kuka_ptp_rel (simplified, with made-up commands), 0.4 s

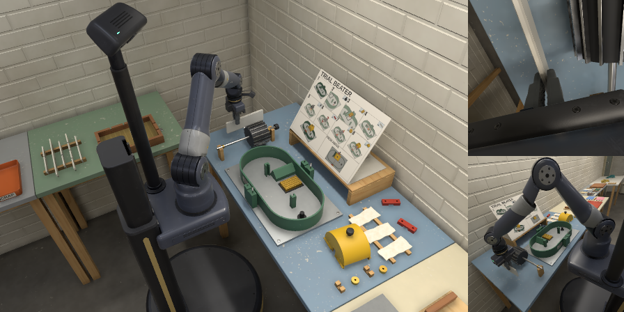R joints -46 48 75 0 56 44, 418 373 97, 0 0 -100, 3 -100 0, 7. Torso joints 533. Base. Camera -162 -988 1212, 28 69 -67, 90 -43 -7

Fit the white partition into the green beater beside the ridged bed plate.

PTP_REL {A1 2.00, A2 -10.25, A3 0.09, A4 0.07, A5 10.14, A6 2.45}
GRIP(0.0)
